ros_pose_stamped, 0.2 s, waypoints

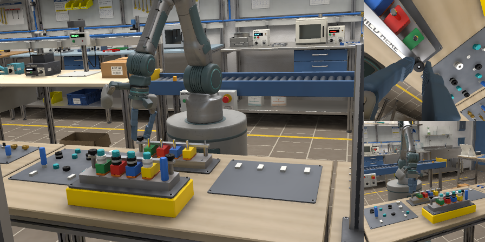R 403 -183 83, 6 -14 -99, 41 -90 15, 24. Base. Camera 1765 273 496, -95 -20 -25, -19 98 -6
pose: {position: {x: 0.4030, y: -0.1832, z: 0.0830}, orientation: {x: 0.975, y: 0.210, z: 0.013, w: 0.074}}
gripper: {position: 0.0237}
base: {forward: 0.0000, left: 0.0000, turn_left: 0.000}

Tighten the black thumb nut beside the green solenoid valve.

pose: {position: {x: 0.4014, y: -0.1841, z: 0.0828}, orientation: {x: 0.989, y: 0.128, z: 0.009, w: 0.078}}
gripper: {position: 0.0131}
base: {forward: -0.0001, left: 0.0000, turn_left: 0.000}
